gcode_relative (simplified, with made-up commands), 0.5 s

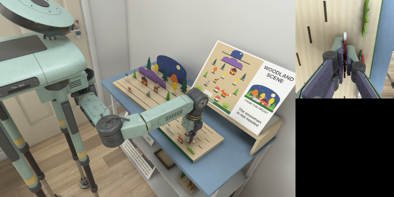R 541 -447 59, 0 0 -100, -100 1 0, 3. Base. Camera 3 -839 824, 46 62 -63, 81 -59 1

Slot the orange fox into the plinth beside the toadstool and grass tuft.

G91 G1 X-0.2 Y0.0 Z-9.6 A0.0 B0.0 C0.0 S0.0
